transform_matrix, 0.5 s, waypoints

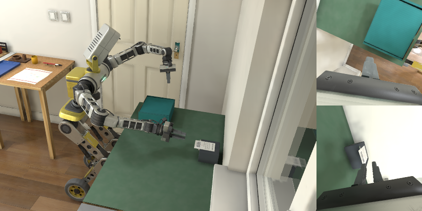R 714 -342 116, 99 -3 -11, 11 0 99, 18. L 538 163 201, 17 -21 -96, -98 -18 -13, 0. Base. Camera 793 -1731 1124, -14 85 -51, 98 19 5
right matrix: 0.030 0.111 0.993 0.714 1.000 -0.004 -0.030 -0.342 0.001 0.994 -0.111 0.116; gripper: 0.018
left matrix: 0.142 -0.975 0.169 0.538 -0.961 -0.177 -0.212 0.163 0.237 -0.132 -0.963 0.201; gripper: 0.000
base: 0.000 0.000 0.000

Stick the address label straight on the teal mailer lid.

right matrix: 0.030 0.111 0.993 0.714 1.000 -0.004 -0.030 -0.342 0.001 0.994 -0.111 0.082
left matrix: 0.142 -0.975 0.168 0.537 -0.961 -0.176 -0.213 0.163 0.237 -0.132 -0.962 0.168
